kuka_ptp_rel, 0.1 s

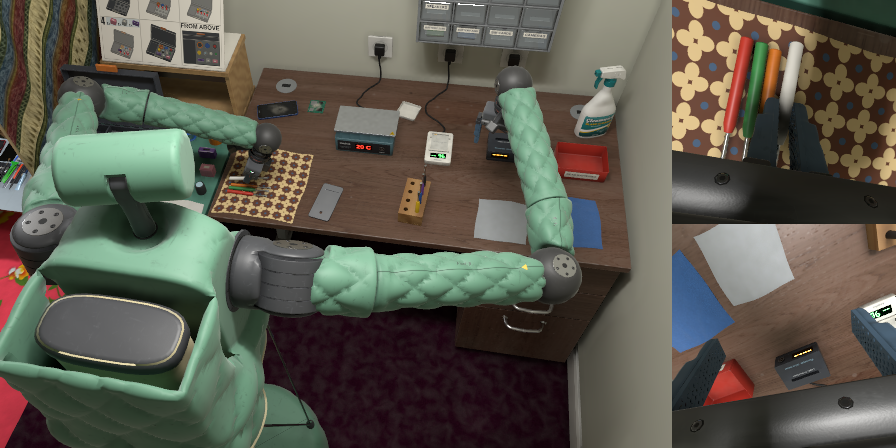R joints 45 71 -37 95 77 -100 28, 724 -650 429, 0 0 -100, 21 98 0, 110. L joints 82 26 -111 101 72 -92 -9, 693 88 197, 0 42 -91, 100 0 0, 11. Torso joints 698. Base. Camera -483 -491 1673, 57 15 -81, 19 -98 -5

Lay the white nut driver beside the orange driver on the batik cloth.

L: PTP_REL {A1 -0.12, A2 -0.03, A3 -0.04, A4 -0.14, A5 -0.10, A6 0.09, A7 -0.04}
L: GRIP(0.0)
